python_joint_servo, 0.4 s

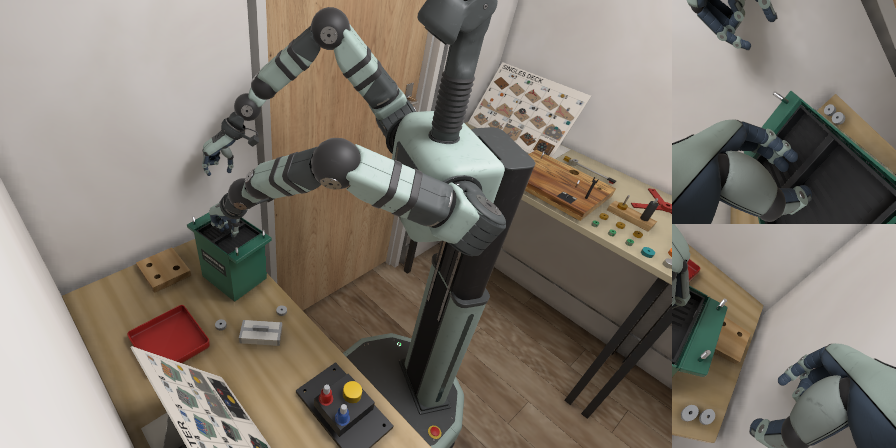R joints 146 8 -15 106 -14 -4 -15, 556 -294 260, -1 0 -100, 100 8 -1, 27, tips 13 12 104, 13 66 105, 5 37 62, -8 34 55. L joints 119 -11 36 78 7 -11 -37, 546 -121 188, 0 0 -100, -59 81 0, 25, tips 12 -21 104, 20 -58 105, 5 -59 105, -9 -34 56. Torso joints 830. Base. Camera 522 793 974, -21 -73 -65, -97 23 6
right.servo_j([2.547, 0.139, -0.268, 1.851, -0.251, -0.067, -0.268])
right.gripper.move(0.027)
right.move_thumb(0.013, 0.012, 0.104)
right.move_index(0.013, 0.066, 0.105)
right.move_middle(0.005, 0.037, 0.062)
right.move_ring(-0.008, 0.034, 0.055)
left.servo_j([2.077, -0.193, 0.632, 1.358, 0.117, -0.193, -0.647])
left.gripper.move(0.025)
left.move_thumb(0.012, -0.021, 0.104)
left.move_index(0.020, -0.058, 0.105)
left.move_middle(0.005, -0.059, 0.105)
left.move_ring(-0.009, -0.034, 0.056)
torso.move(0.830)
base.move(0.000, 0.000, 0.000)

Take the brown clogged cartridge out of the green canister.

right.move_thumb(0.013, 0.011, 0.104)
right.move_middle(0.005, 0.036, 0.062)
right.move_ring(-0.009, 0.033, 0.056)
left.servo_j([2.066, -0.196, 0.628, 1.356, 0.114, -0.185, -0.650])
left.gripper.move(0.024)
left.move_thumb(0.012, -0.022, 0.104)
left.move_index(0.020, -0.056, 0.105)
left.move_middle(0.005, -0.058, 0.105)
